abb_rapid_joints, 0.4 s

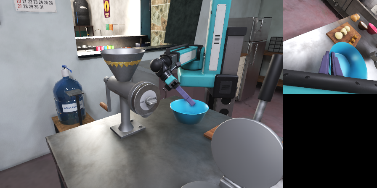R joints -65 90 55 52 -88 65, 110 619 80, -70 37 -61, 18 92 36, 7. Torso joints 627. Camera 242 1463 445, 14 -92 -36, -99 -14 -1
MoveAbsJ [-64.5,89.7,54.9,52.2,-87.7,64.7], vmax, fine, tool0;
g_MoveTo 7.2;
Set_torso [627.2];

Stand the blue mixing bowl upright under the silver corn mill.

MoveAbsJ [-65.6,89.8,65.3,50.2,-73.2,76.3], vmax, fine, tool0;
g_MoveTo 0.0;
